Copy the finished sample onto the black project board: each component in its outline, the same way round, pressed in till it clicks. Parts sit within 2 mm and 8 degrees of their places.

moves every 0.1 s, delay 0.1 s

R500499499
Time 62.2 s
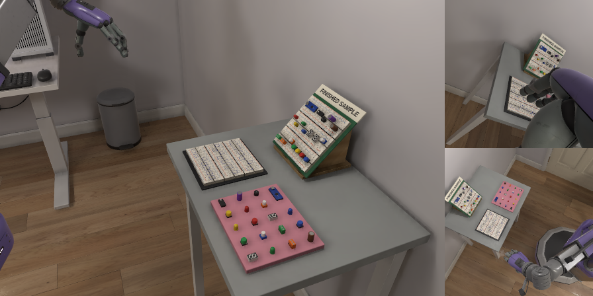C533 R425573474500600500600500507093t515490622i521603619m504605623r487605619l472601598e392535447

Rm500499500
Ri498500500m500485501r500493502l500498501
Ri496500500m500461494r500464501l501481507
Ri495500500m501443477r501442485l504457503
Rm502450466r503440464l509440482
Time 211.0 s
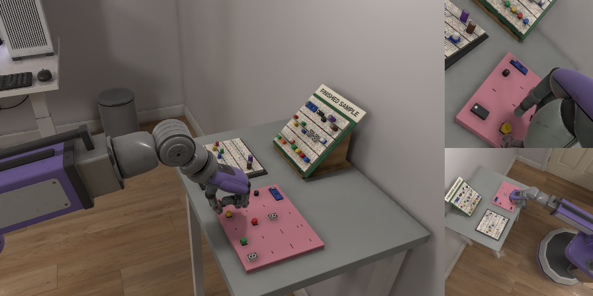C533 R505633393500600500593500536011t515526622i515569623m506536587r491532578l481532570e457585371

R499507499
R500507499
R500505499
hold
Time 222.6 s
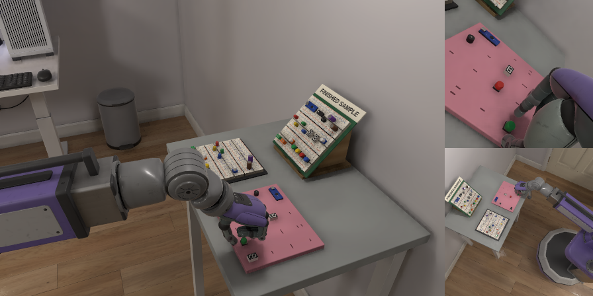C533 R513635374500600500593500536011t515527622i515569623m507536587r491532578l482532570e463587356

R499502499
R499501499
hold
Rt500501500i500497500
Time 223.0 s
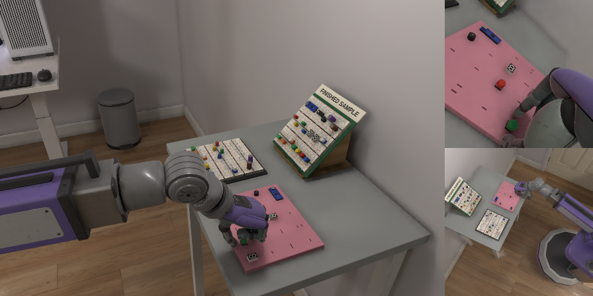C533 R513636374500600500593500536011t515527622i515569623m507536587r491532578l482532570e463588356

Rt500505500i501494499
Ri501494499
Rt500504500i500497500
Rt500504500i500501500
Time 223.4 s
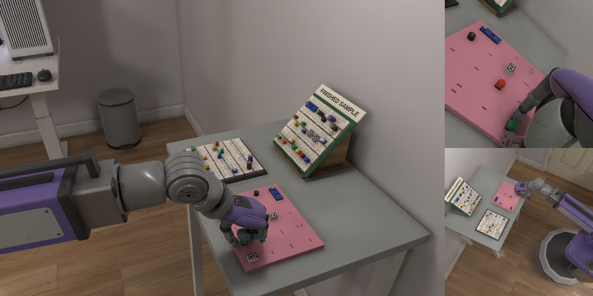C533 R513636374500600500593500536004t515531622i516563622m507536587r491532578l482532570e463588356

Rt500504500
Ri500498500
hold
Rt501505498i501493499m500499498r500499497l501500499
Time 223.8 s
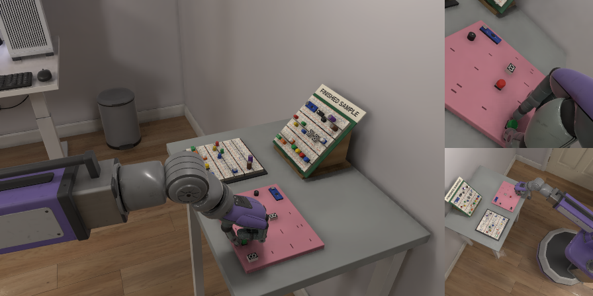C533 R513636374500600500593500536000t515535622i516563622m507536587r491532578l482532570e463588356

Rt500501500i500498500m499500500r500500499l501500500
Rt500503499i500497499
Rt500507497i501493498m500499497r500499497l501500498
Rt501511496i502489497m501498496r500499496l501499496
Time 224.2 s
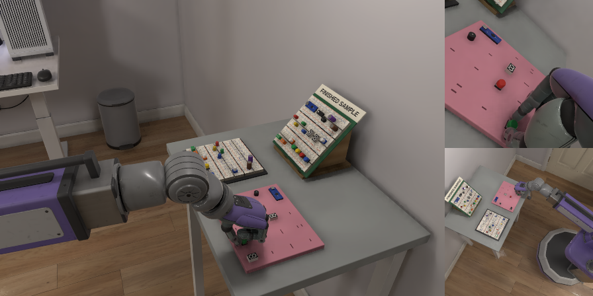C533 R513636374500600500593500536000t515536622i516560622m506536586r492532578l482532570e463588356

Rm501498496r500499496
Rm500498496r500499496l501499496
Rm500498496r500499496l501500496
Rm500499496r500499496l501500496
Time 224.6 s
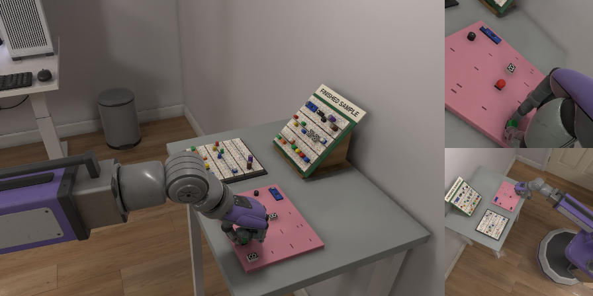C533 R513636374500600500593500536000t515537621i517559622m507534581r492530573l483531564e463588356

Rm500499496r500499496l501500496
Rt502508497i501492498m500499496r500499496l501500496
Rt501506498i500494499m500499496r500499496
R500497499t501505499i500495499m500500496r500500496
R500495499t501504499i501496499m500501498l500500501
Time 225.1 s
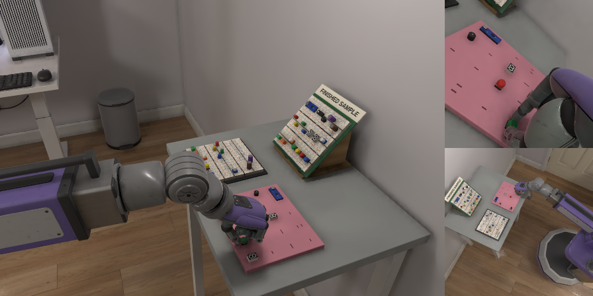C533 R513636374500600500593500536000t515537621i516560622m507532575r492529568l483531559e463588356

R499493500t501503499m500501500r500501499l500500502
R499492500i500497500m500501502r500501500l500500503
R499493499m500501503r500501501l500500504
R500496499t500503499i500498500m500500503r499500501
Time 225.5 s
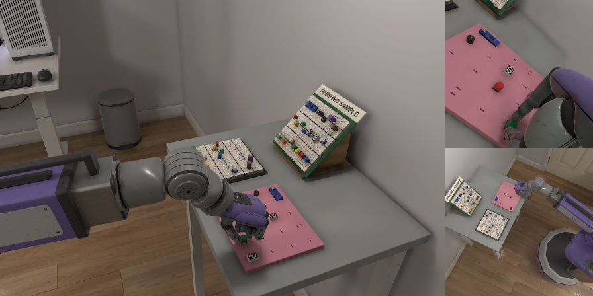C533 R513634374500600500593500536000t516536622i516560622m507533574r492529567l483531559e463587356

Rm500500503r499500501l501500503
Rr500500501l501500503
Rm500501502r500500501
hold
R499496499
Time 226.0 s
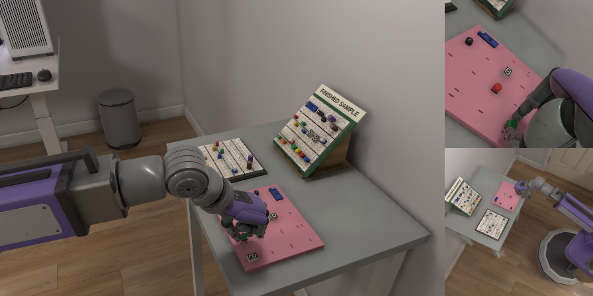C533 R513633374500600500593500536000t516536622i516560622m507534578r492530571l483531563e464586356

R499493499
R499488499
R500485500m500500501l500501502
R499486503
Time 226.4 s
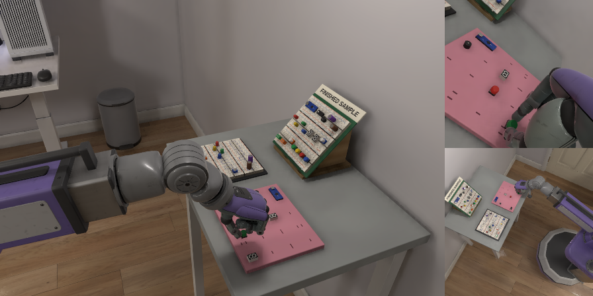C533 R513630374500600500593500536000t516536622i516560622m507534579r492530571l483531563e463584356

R497488507
R494492513
R493494519
R491496526
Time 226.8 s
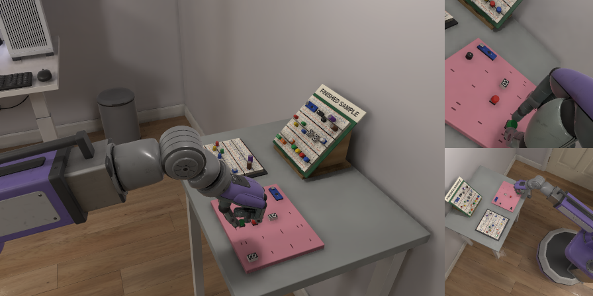C533 R511626378500600500593500536000t516536622i516560622m507534580r492530571l482531564e463580358

R489497531
R486498538
R485498544
R483499549
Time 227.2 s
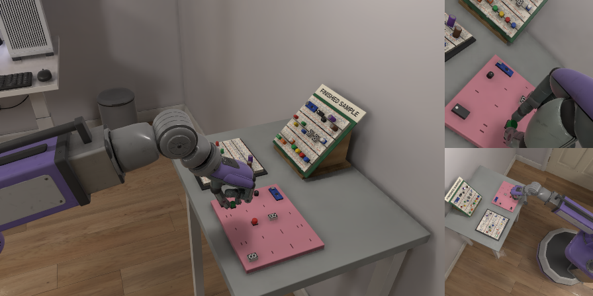C533 R507625392500600499593500536000t516536622i516560622m507534580r492530571l482531564e459580368

R482499551
R481499552
R482499553
R483499551
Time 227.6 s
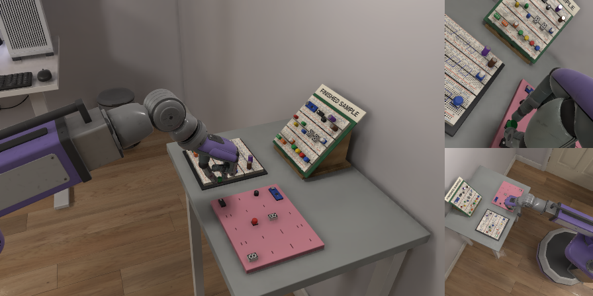C533 R499625412501600499593500536000t516536622i516560622m507534580r492530571l482531564e453579385

R484499547
R485499542
R487500536
R489502529
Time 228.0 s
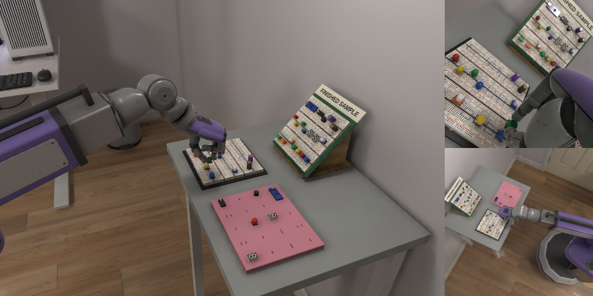C533 R493625431501600499593500536000t516536622i516560622m507534580r492530571l482531564e449579401

R491503523
R494505516
R496507511
R497511505
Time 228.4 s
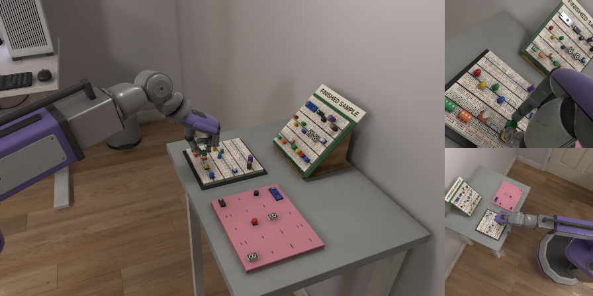C533 R490627440500600499593500536000t516536622i516560622m507534580r492530571l482531564e446580410

R499513501
R500512499
R500508499
hold
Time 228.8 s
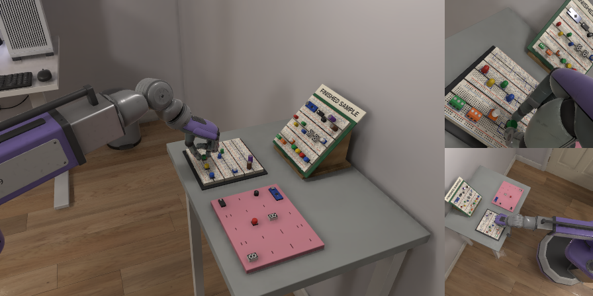C533 R489632441500600499593500536000t516536622i516560622m507534580r492530571l482531564e446585411

hold
R500499499
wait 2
R500501500
R500503500
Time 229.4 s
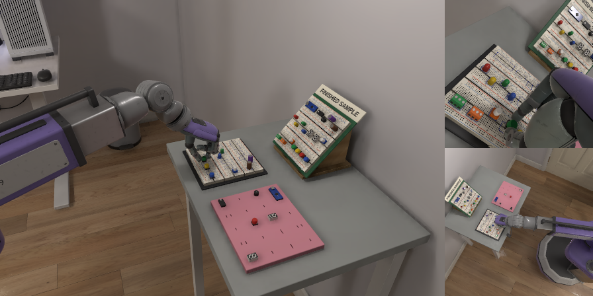C533 R489633441500600500593500536000t516536622i516560622m507534580r492530571l482531564e446585411

R500504499
R499503499
R499502499
hold
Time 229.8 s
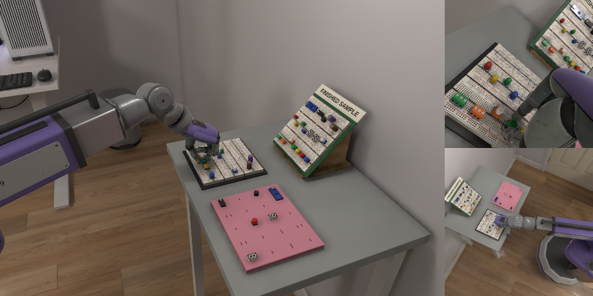C533 R489635441500600500593500536000t516536622i516560622m507534580r492530571l482531564e446587411

hold
hold
R500500499t501507498i501494499m500500499l501500500
R500502499t501508497i501493498m500499496r500500496l501500497
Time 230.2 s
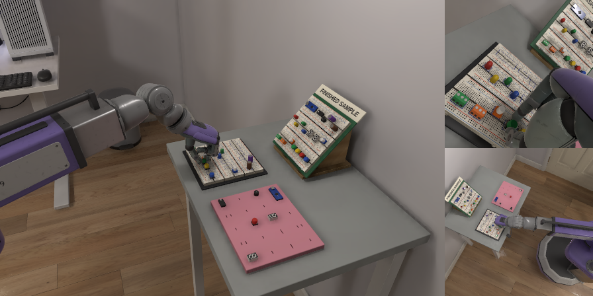C533 R489635441500600500593500536000t516536622i516560622m507534580r492530571l482531564e446587411

R500503499t501510497i501492498r500499496l502500496
R499502499m500499496r500499496l501500496
R499501499i501492498m500499496r500499496l501500497
Rt500508498m500499496
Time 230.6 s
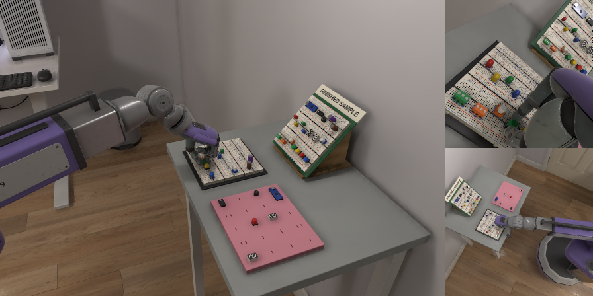C533 R489636441500600500593500536000t516537621i516560622m507533575r492529567l483531560e446588411

Rt501508497i502490497m500500496r500500497l501500499
Rl501500499
Ri501491498r499500497
Rt500504499i500495499r500500499
R500499499t500500501i499500500m500500501r500500501l500500501
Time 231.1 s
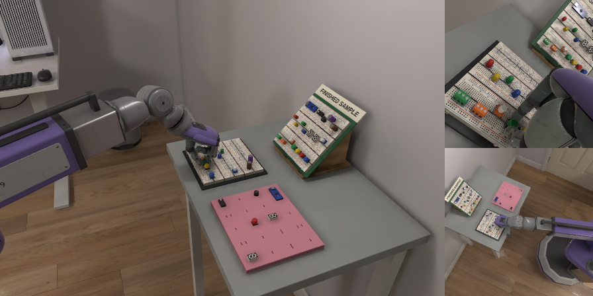C533 R489636441500600500593500536000t515537621i516560622m507533571r492529565l483531557e446588411

Rt500499500
R500499499i500501500
Rt500499499i500501500
Ri500501500
R500495499t500495500i499505501m500500501l500500501
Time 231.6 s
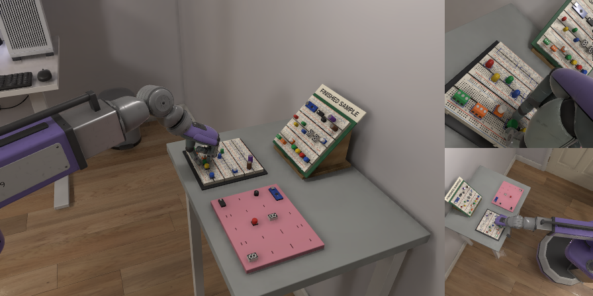C533 R489636441500600500593500536000t515535622i516561622m507533572r492529566l483531558e446588411

R500488499t500492500i499508501m500502505r500500504l500501504
R500481497i499506501m500502510r499499505l500501508
R502475494m500501506r499502508l500500505
R508476484m500501504r499502506l500500506
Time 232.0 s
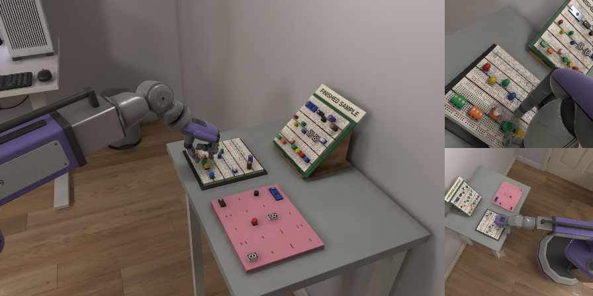C533 R489632441500600500593500536008t515528621i515568623m507534577r492528569l482531562e446585411

R516483470m500501503r500502505l500501506
R521491459t500499501r500501503l500501502
R524497455m499501506r500501502l500501502
R524499453l500501502
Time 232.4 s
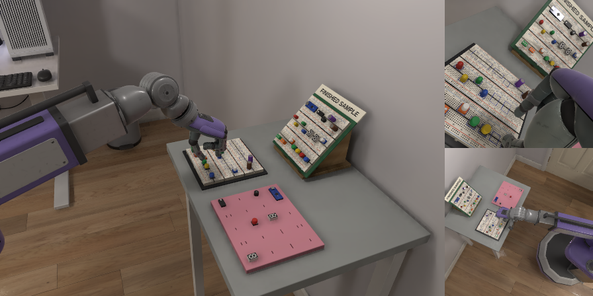C533 R495625431500600500593500536010t515527622i515569623m507535582r492530577l482532568e450579403

R524499453500500500500
R524499454
R525499454500500500500
R525499453
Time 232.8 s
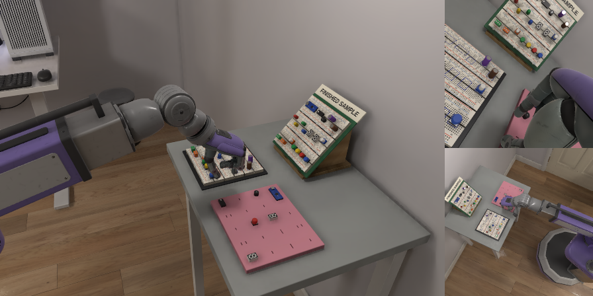C533 R505625413500600500593500536011t515526622i515569623m506536587r492531578l482532570e459579387

R523499454
R521502459
R518506465
R513511473
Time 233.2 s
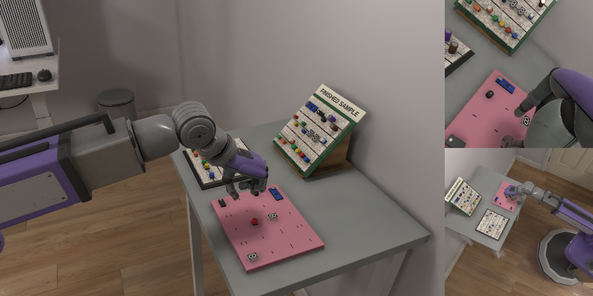C533 R515626395500600500593500537011t515526622i515569623m506536587r492531578l482532570e467579373

R507515483
R503515493
R501511497
R500506499
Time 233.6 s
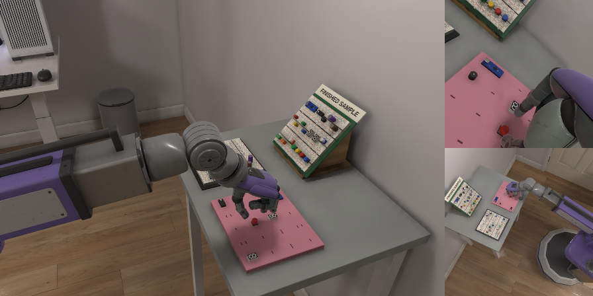C533 R519631388500600500593500536011t515526622i515569623m506536587r492531578l482532570e471584367

R499502499
hold
hold
hold
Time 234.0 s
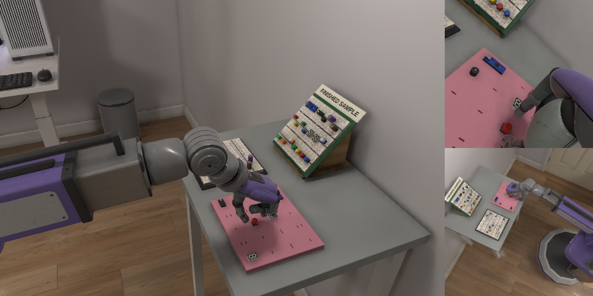C533 R519633388500600500593500536011t515526622i515569623m506536587r492531578l482532570e471586367

R500502500
R499505500
R499507499
R499506499
R500504499
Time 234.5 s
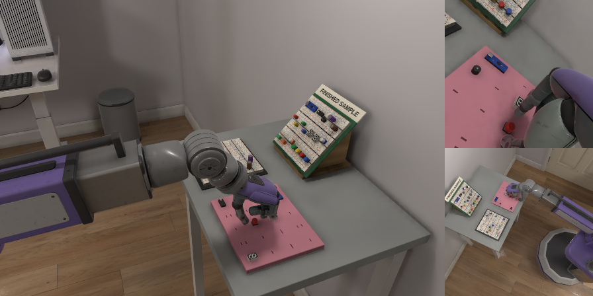C533 R519635388500600500593500536011t515526622i515569623m506536587r492531578l482532570e471587367

R499502499
hold
Rt500503500i500497500
R500499500t500506499i501494499
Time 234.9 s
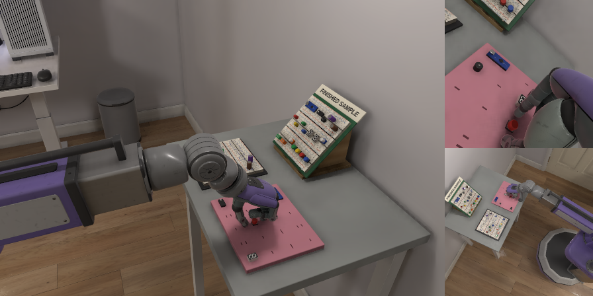C533 R519636388500600500593500536011t515526622i515569623m506536587r492531578l482532570e470588367

Ri501494499
Rt500505500i500497500
Ri500501500
Rt500503500
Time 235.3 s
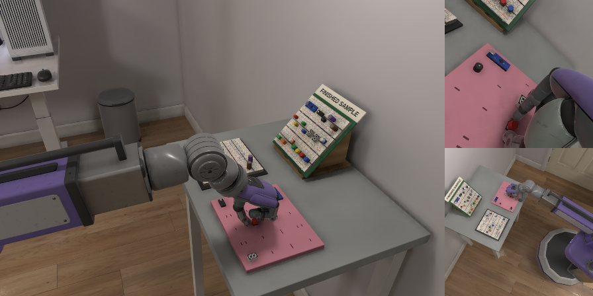C533 R519636388500600500593500536002t515532622i516563622m506536587r492531578l482532570e471588367

Ri500498500
hold
Rt501506498i501493499m501500498r500499498l501500499
Rt500501500i500498499m500501500r499500500l500500501
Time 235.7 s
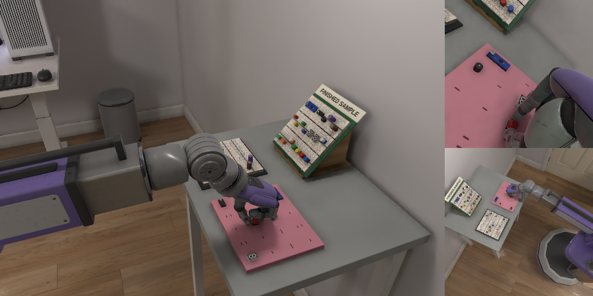C533 R519636388500600500593500536000t515535622i516562622m506536587r492531578l482532570e471588367

Rt500502499i500497499
Rt500507498i501493498m500499498r500500497l501499499
Rt501511496i502489497m500498496r501499496l502499496
Rr501499496
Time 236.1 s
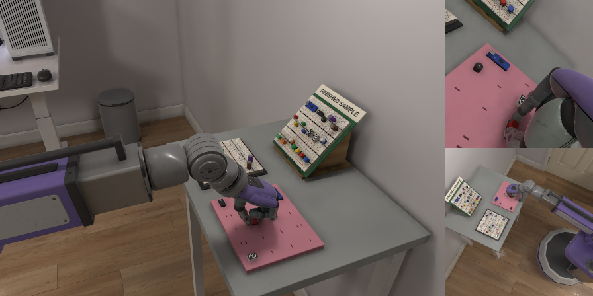C533 R519636388500600500593500536000t515536621i516559622m506536585r491531577l482532569e471588367

Rm500498496r500499496l502500496
Rm501498496r500499496l501499496
Rt502507497i501493498m501499496r500499496l501499496
Rt501505498i500494499m500499496r500499496l501499496
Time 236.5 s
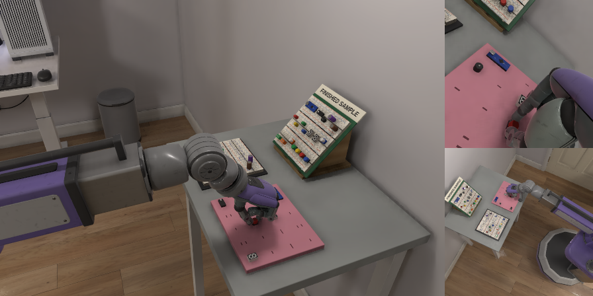C533 R519636388500600500593500536000t515537621i517559622m507533580r492530572l483531563e471588367

R499498499t501504499i500495499m500499496r500499496
R499495499i500496499m500499496r500499496l500501499
R500493499t501503499m500500497r500500497
R500492499i500498500m500501500l500501502
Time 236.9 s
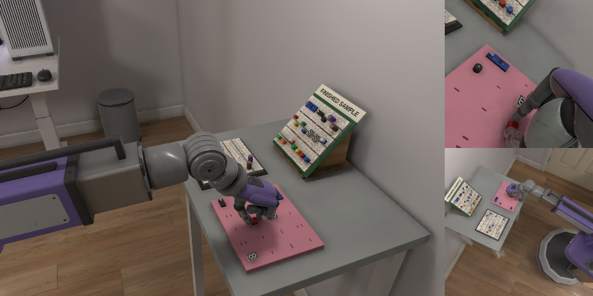C533 R519635388500600500593500536000t515536621i516559622m507532575r492529568l483531560e471588367

R499493499m500501502r500501500l500500503
Rt500503499m500501503
Rr499501501l500500503
R500499499m500500502
